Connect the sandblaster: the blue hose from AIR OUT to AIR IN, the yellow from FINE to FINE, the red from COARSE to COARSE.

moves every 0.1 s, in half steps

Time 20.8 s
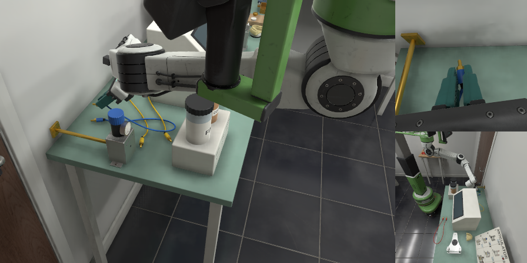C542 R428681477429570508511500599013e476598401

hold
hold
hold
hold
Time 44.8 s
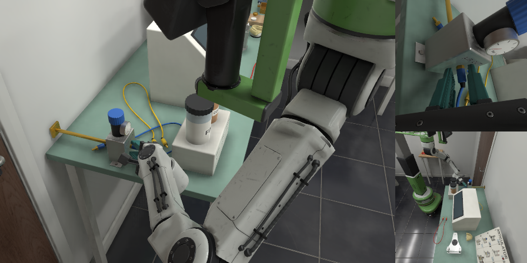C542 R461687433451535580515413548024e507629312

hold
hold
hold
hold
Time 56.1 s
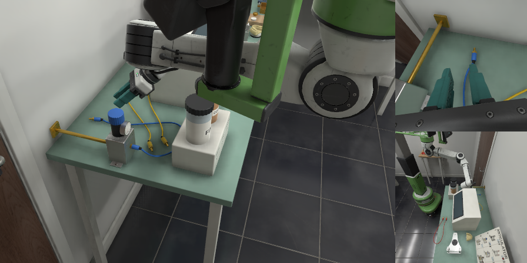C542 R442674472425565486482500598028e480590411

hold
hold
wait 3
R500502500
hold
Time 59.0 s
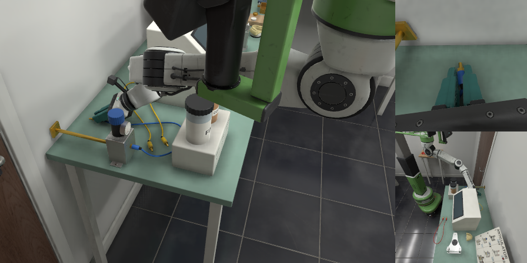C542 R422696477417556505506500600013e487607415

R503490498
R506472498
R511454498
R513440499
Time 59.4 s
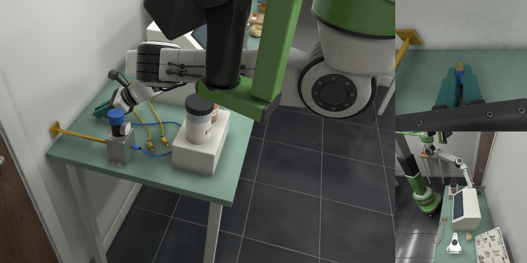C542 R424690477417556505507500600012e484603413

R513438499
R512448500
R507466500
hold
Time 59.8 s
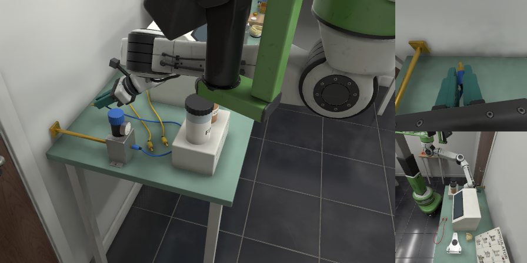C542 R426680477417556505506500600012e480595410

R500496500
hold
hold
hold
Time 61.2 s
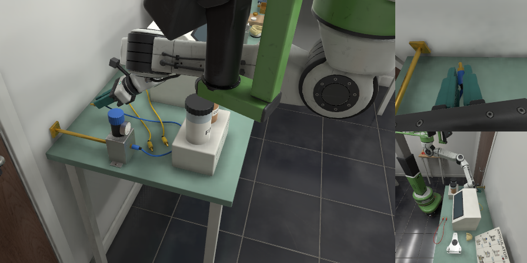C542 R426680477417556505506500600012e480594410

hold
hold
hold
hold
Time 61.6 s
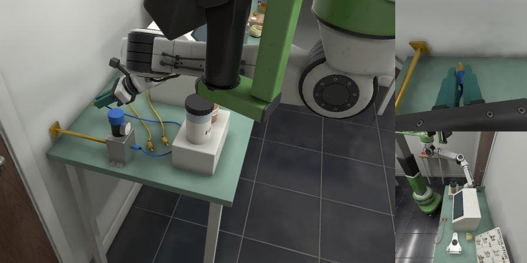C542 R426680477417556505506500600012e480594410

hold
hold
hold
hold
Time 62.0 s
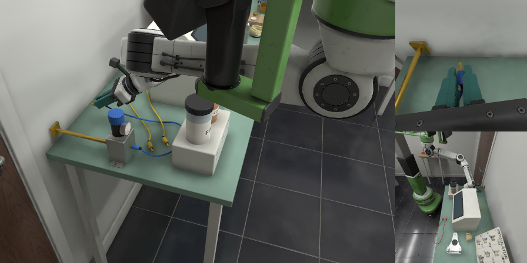C542 R426680477417556505506500600012e480594410

hold
hold
hold
hold
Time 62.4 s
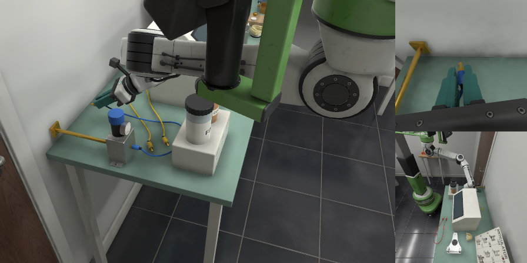C542 R426680477417556505506500600012e480594410

hold
hold
Re497514488
Re494534471
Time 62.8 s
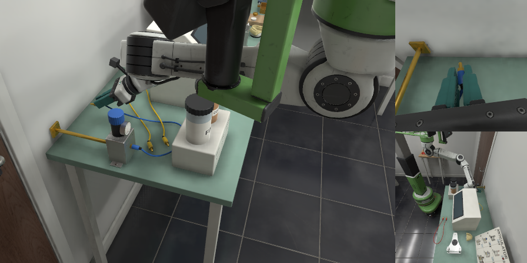C542 R426680477417556505506500600012e480595409

R502500499e495544465
Re498548466
Re500548467
Re504550469
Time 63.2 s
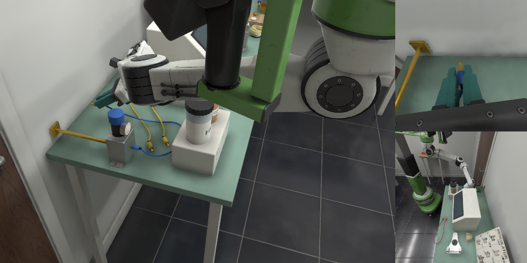C542 R426680477417556505506500600012e479605402

Re508552471
Re512552474
R499494498e512546474
R498470494501502502500e499518472
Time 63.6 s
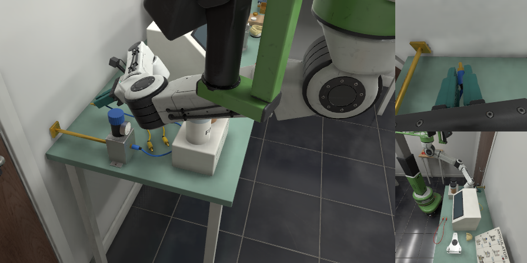C542 R426679477417556505506500600012e481616396

R501442490501504502500
R501414487500506504500
R500398486500506504500
R501390483499506503500
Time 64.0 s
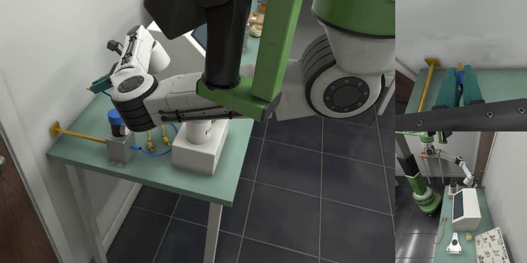C542 R426660474416554509511500599012e476610388

R500388481499506503500
R502386480500506504500
R501388478500506504500
R501388476499506503500
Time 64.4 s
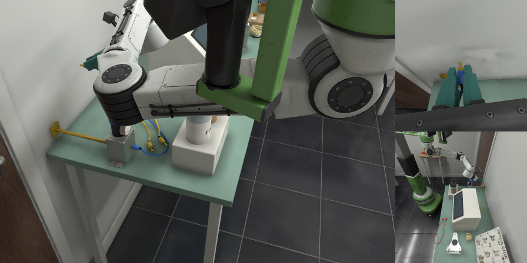C542 R426637470415552514516500599012e471599379

R501390471499506503500
R501390471502506503500e485434457
R499390468502506503500e488436455
R500390467499506503500
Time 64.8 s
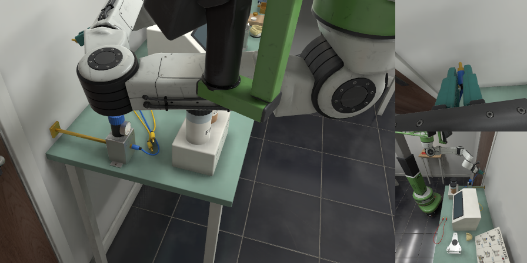C542 R426613463415549518520500598012e468585370

R499392465499506503500
R500394467500506504500
R500400467e500466467
R502416473501504502500e499500477
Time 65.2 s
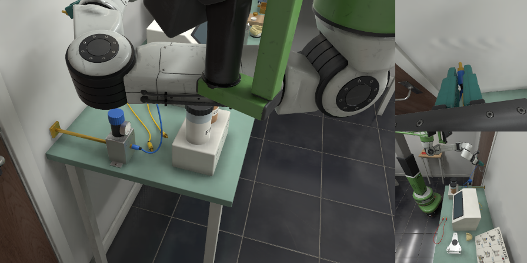C542 R427591456415548521524500597012e468575362

R499440479e500510486
R498470489
R501486497
hold
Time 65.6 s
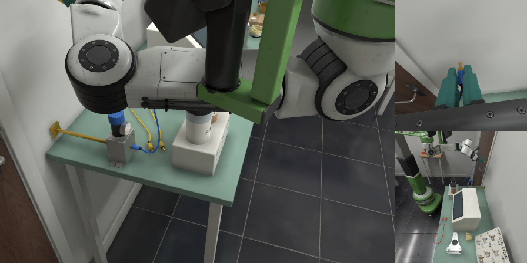C542 R427585454415547522525500597012e468576360

hold
hold
hold
hold
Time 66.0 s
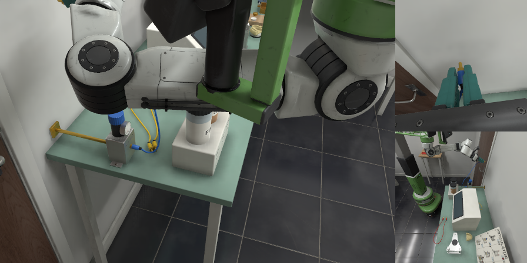C542 R427585454415547522525500597012e468576360

hold
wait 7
B499500501
B493500501
B483501500
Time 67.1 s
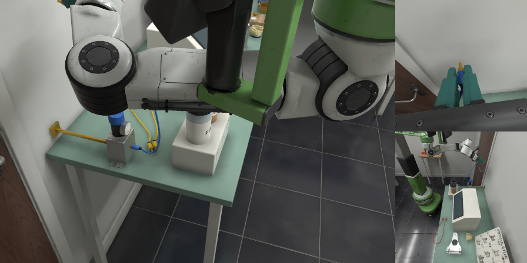C542 R427586453415547522525500597012e469576359

B472503500
B462503500
B454504500
B446505500
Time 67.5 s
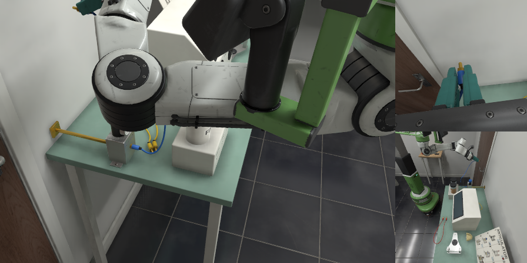C542 R440586443415547522525500597012e482576349

B440505500
B437505500
B437506500
B438506500
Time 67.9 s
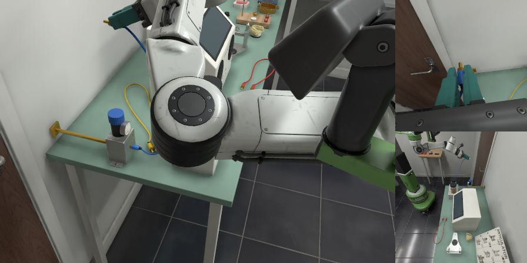C542 R462585425415547522525500597012e503576331

B441505500
B446504500
R498500501 B453504500
B463504501
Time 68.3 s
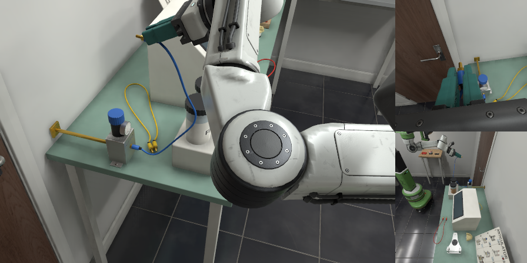C542 R480585410415547522525500597012e522576316

B473503501
B484501500
hold
hold
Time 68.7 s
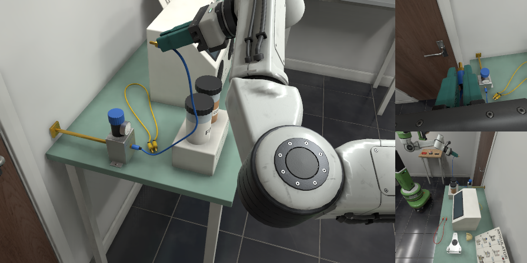C542 R486585405415547522525500597012e528576311

hold
Re501562513
hold
hold
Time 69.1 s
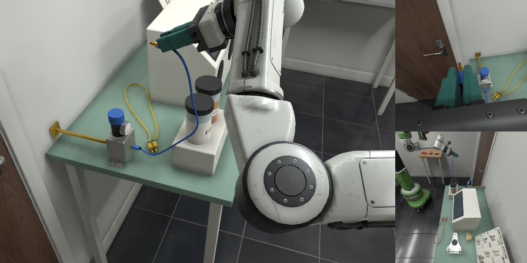C542 R486586405415548522525500597012e528584313

hold
hold
hold
hold
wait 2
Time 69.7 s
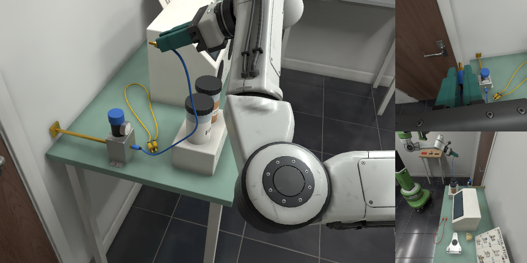C542 R486585405415547522525500597012e528584313

R513522494499500498500
R526548488498502497500
R537574484500502496500
R545590481498502494500
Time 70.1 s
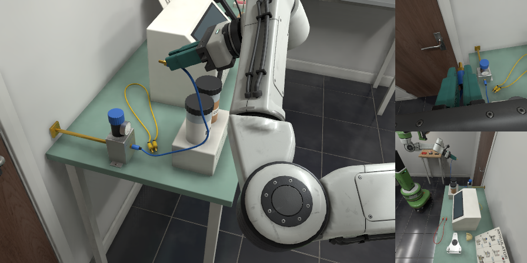C542 R492597403416549523526499597012e528589311

R550598482497502492500
R553600483497502492500
R555598486498502494500
R558598487497502495500
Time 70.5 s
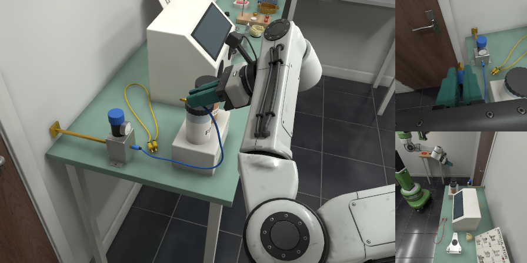C542 R503618400419553524528500596012e531602306

R560596490497502495500
R562594494498502497500
R566592499498502497500
R568590502
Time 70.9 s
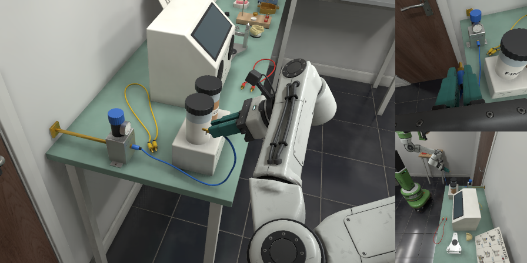C542 R517639399420556524529500596012e535613306

R570588506
R571586507e527558521
R571586512
R570586517
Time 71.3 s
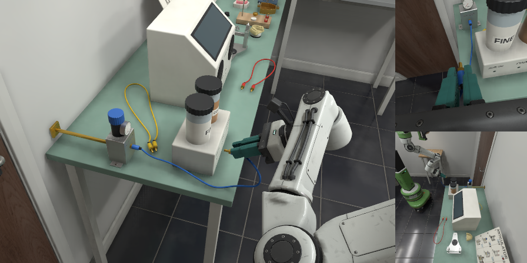C542 R532657401421556524529501596012e541625310

R561586530
R552584545
R540578560
R527568568
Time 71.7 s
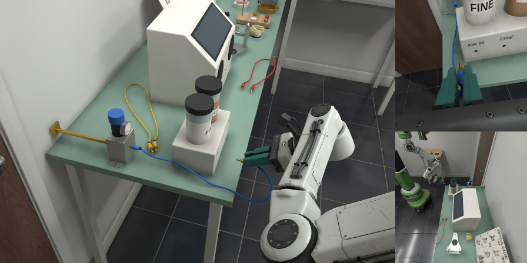C542 R542675411420556523529501596012e547634322

R507558560
R489548542
R474538526
R467530516
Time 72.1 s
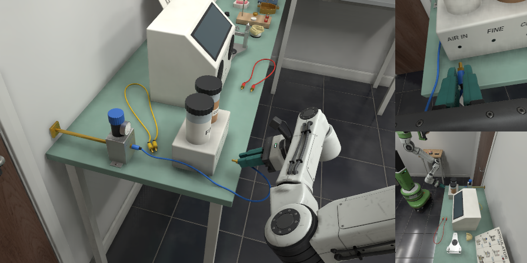C542 R539685420420556523529501596012e551638330

R476518508502500499500
R491506501
hold
hold
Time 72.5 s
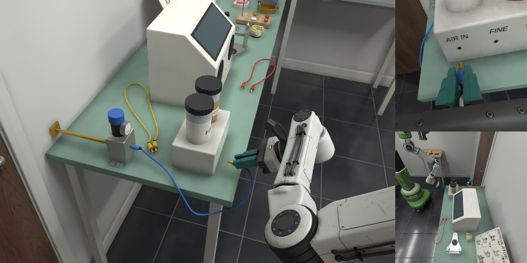C542 R537686420421556524529500596012e551638330

hold
hold
hold
hold
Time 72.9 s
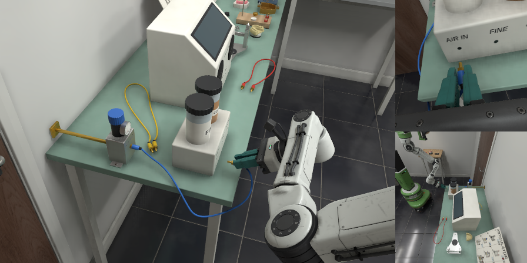C542 R537686420421556524529500596012e551638330

R489498505
R479498508500502500500
R476498510
R478498509
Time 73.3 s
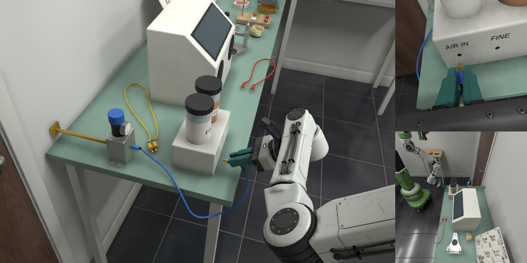C542 R532686422421556524530500596012e550637330

R479498508
R482498505
R486498504
R490500504
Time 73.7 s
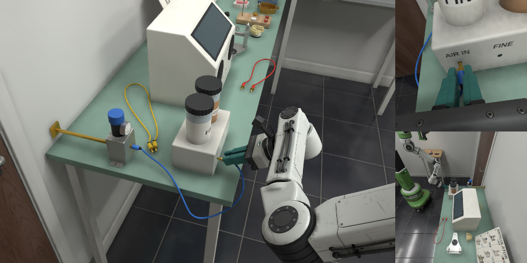C542 R529686423421556525530500595012e549636330

R492500503
R492500503e502504496
hold
hold
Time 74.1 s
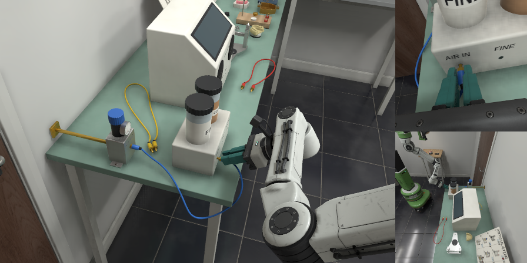C542 R528686423421556524530500596012e549637330

hold
R490500504
R483500506
R481500507
R481500507
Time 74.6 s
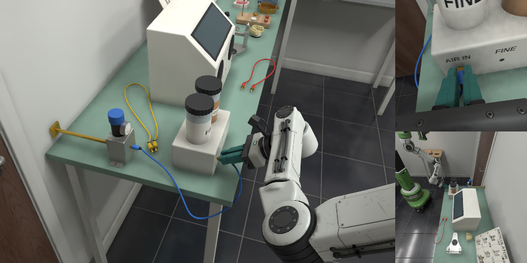C542 R526686424421557524529501596012e549636330

R483500506
hold
R492500503
R498500501
R502500499
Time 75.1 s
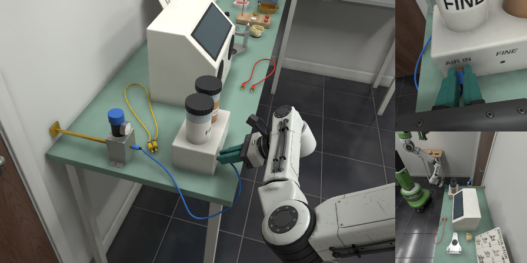C542 R526686424421557524529500596012e549636330

R504498500
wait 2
R504498500500500500515
R504498500500500500511
hold
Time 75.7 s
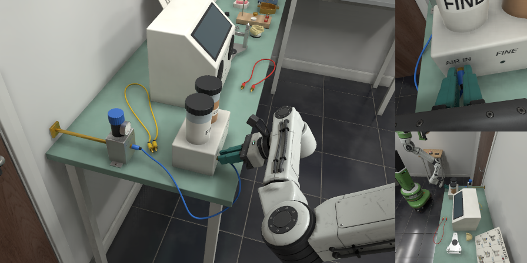C542 R526686424421556524530500596012e549636330

hold
R502500499
hold
hold
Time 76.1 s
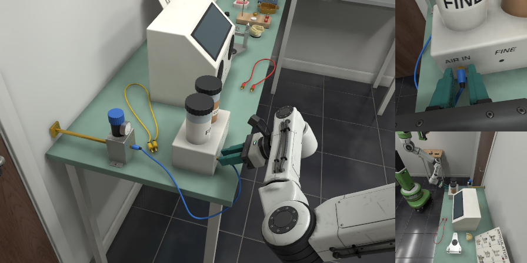C542 R526686424421556524530500595023e549636330

hold
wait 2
R511478495
R525454491
R535430485
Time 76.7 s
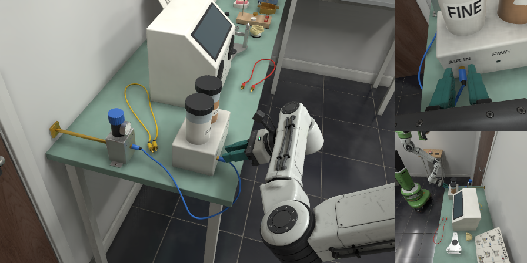C542 R530680423421556525530500595023e548635330

R542418481500500500504
R541410474
R538412471
R531426474
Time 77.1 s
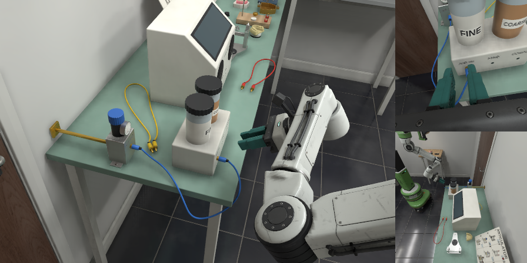C542 R538661417421556525530500595026e544631329

R523446481
R512472490
R505490497
hold
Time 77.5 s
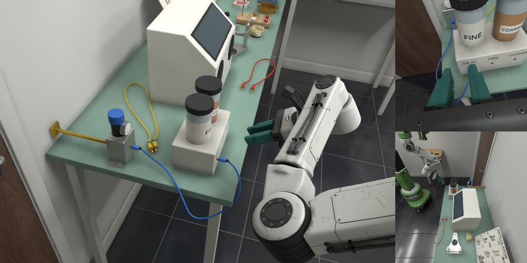C542 R541656415421556525530500595027e543629329

hold
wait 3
R499504498499500498500
R498512497497498495500e492490503
R496518493495496492500e485476510
